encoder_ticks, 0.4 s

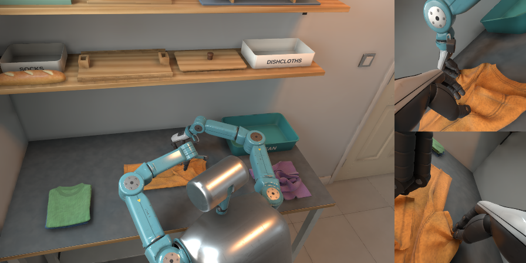R joints 122 37 -96 76 100 -55 -4, 709 -162 838, 0 0 -100, 74 68 1, 0, tips 13 41 124, 22 47 125, 2 49 125. L joints 129 3 -88 91 73 -79 72, 564 -102 887, -1 0 -100, -94 35 1, 25, tips 15 -27 124, 21 -67 125, 4 -67 125. Torso joints 80. Base. Camera -243 492 1950, 59 -48 -64, -59 -81 7
3436,2464,958,2912,3190,1421,2000,0,13,41,124,22,47,125,2,49,125,3516,2079,1042,3088,2877,1150,2862,25,15,-27,124,21,-67,125,4,-67,125,80,0,0,2048

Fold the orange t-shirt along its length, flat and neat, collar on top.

3424,2455,1008,2813,3265,1356,1828,0,19,77,106,17,24,112,5,38,119,3498,2050,1032,3034,2862,1169,2843,25,15,-27,124,21,-67,125,4,-67,125,80,0,0,2048
